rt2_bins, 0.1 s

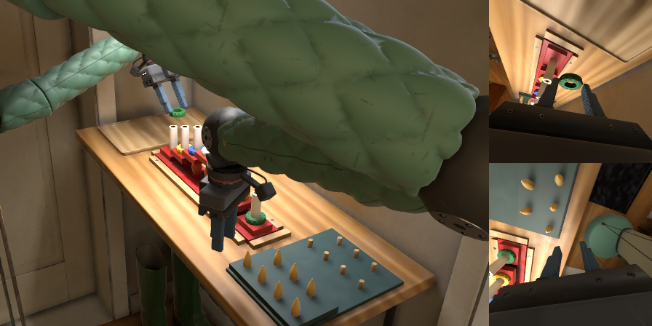R 453 -292 106, -1 0 -100, -97 -23 1, 35. L 798 176 129, -2 -54 -84, 100 -4 0, 44. Base. Camera -169 -800 684, 71 53 -47, 62 -78 5

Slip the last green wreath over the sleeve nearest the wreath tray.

0 128 128 128 128 128 128 173 121 123 129 128 127 112 157 128 128 128
